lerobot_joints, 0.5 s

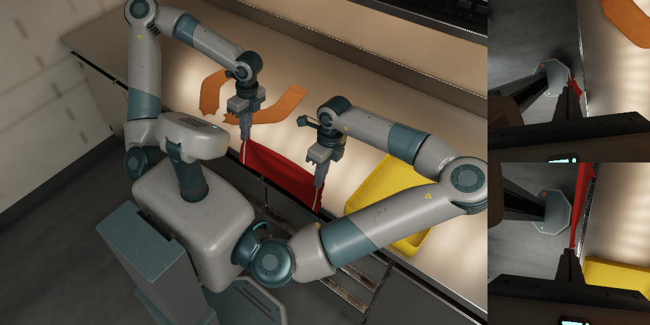R joints 120 38 -97 130 -57 85 -2, 386 -143 1111, -14 0 -99, 99 0 -14, 2. L joints 138 35 -118 129 131 -72 -14, 387 152 1121, -14 0 -99, 99 -1 -14, 2. Torso joints 697. Base. Camera -229 -490 2060, 43 47 -77, 67 -74 -7
{"right_j1.pos": 120.2, "right_j2.pos": 38.2, "right_j3.pos": -97.1, "right_j4.pos": 129.8, "right_j5.pos": -56.6, "right_j6.pos": 84.6, "right_j7.pos": -2.0, "right_grip.pos": 2, "left_j1.pos": 138.0, "left_j2.pos": 35.1, "left_j3.pos": -118.0, "left_j4.pos": 129.1, "left_j5.pos": 130.9, "left_j6.pos": -72.4, "left_j7.pos": -14.4, "left_grip.pos": 1, "t1.pos": 696.5, "forward.pos": 0.0, "left.pos": 0.0, "turn_left.pos": 0.0}

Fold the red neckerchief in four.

{"right_j1.pos": 118.0, "right_j2.pos": 38.1, "right_j3.pos": -98.4, "right_j4.pos": 130.1, "right_j5.pos": -59.7, "right_j6.pos": 83.5, "right_j7.pos": -1.9, "right_grip.pos": 2, "left_j1.pos": 135.7, "left_j2.pos": 34.6, "left_j3.pos": -119.2, "left_j4.pos": 129.5, "left_j5.pos": 128.0, "left_j6.pos": -70.5, "left_j7.pos": -13.7, "left_grip.pos": 0, "t1.pos": 696.2, "forward.pos": 0.2, "left.pos": 0.0, "turn_left.pos": 0.0}
